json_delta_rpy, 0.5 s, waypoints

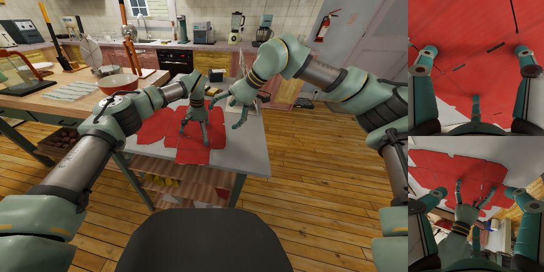R 564 -90 997, 26 41 -87, -88 48 -4, 114, tips 0 -65 146, 56 33 146, -56 33 146. L 612 25 854, 0 0 -100, 5 100 0, 142, tips 0 83 146, 72 -41 146, -72 -41 146. Base. Head 0 42. Camera 110 -4 1285, 74 0 -67, 0 -100 0

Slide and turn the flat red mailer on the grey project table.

{"right": {"position": {"x": -1.5, "y": 2.5, "z": 1.5}, "rotation": {"roll": -0.3, "pitch": 0.2, "yaw": 0.4}, "grip": 0.81, "thumb": {"thumb_x": 0.0, "thumb_y": -0.1, "thumb_z": 0.0}, "index": {"index_x": 0.3, "index_y": 0.3, "index_z": -0.1}, "middle": {"middle_x": -0.3, "middle_y": 0.3, "middle_z": -0.1}}, "left": {"position": {"x": -2.4, "y": 2.2, "z": -7.1}, "rotation": {"roll": 0.1, "pitch": 0.0, "yaw": -0.1}, "grip": 0.96, "thumb": {"thumb_x": 0.0, "thumb_y": -1.7, "thumb_z": 0.9}, "index": {"index_x": -0.7, "index_y": 1.1, "index_z": 0.9}, "middle": {"middle_x": 3.1, "middle_y": 0.4, "middle_z": 0.9}}, "base": {"forward": -39.9, "left": 91.1, "turn_left": -5.7}}
